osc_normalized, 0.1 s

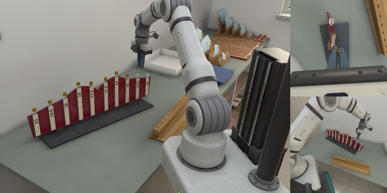R 109 -648 239, 1 0 -100, -46 89 -1, 6. Base. Camera 461 682 768, -25 -85 -46, -97 26 4

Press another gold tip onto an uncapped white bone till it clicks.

[0.009, -0.021, -0.017, 0.000, 0.000, -0.013, 0.99, 0.000, 0.000, 0.000]
